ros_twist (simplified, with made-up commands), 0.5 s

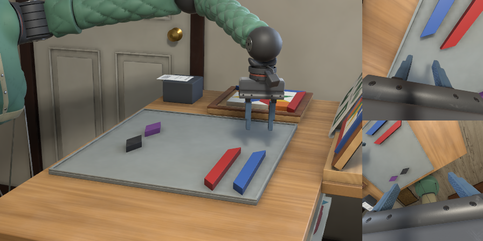R 774 -79 448, 0 0 -100, 0 -100 0, 110. L 952 282 78, 1 -4 -100, -81 -59 2, 45. Camera 1659 -901 508, -60 74 -29, 77 63 0

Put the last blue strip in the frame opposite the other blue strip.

right_twist: {linear: {x: 0.000, y: -0.001, z: 0.000}, angular: {x: 0.00, y: 0.00, z: 0.00}}
right_gripper: {position: 0.110}
left_twist: {linear: {x: 0.082, y: -0.157, z: 0.001}, angular: {x: 0.07, y: 0.01, z: -0.46}}
left_gripper: {position: 0.045}
